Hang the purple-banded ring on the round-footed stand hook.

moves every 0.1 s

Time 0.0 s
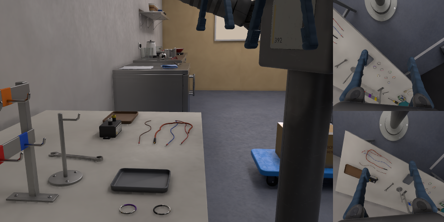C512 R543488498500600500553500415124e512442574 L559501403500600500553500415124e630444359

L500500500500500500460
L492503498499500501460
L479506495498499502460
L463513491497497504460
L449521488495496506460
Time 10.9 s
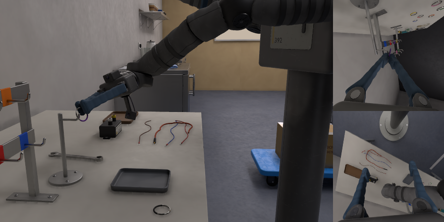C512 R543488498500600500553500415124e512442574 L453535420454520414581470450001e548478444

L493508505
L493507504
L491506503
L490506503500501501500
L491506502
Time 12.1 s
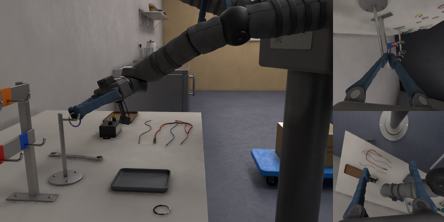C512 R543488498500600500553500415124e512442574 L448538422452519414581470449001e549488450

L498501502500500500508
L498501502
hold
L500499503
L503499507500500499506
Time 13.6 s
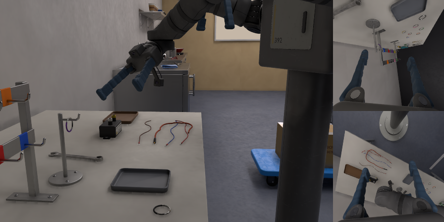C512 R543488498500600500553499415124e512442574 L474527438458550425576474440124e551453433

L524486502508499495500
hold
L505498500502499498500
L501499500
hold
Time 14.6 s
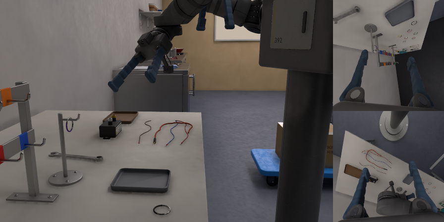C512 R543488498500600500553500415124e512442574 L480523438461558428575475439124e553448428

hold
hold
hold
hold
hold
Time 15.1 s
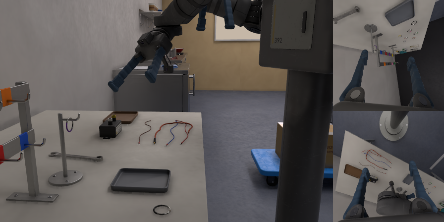C512 R543488498500600500553500415124e512442574 L480523438461558428575475439124e553448428

done
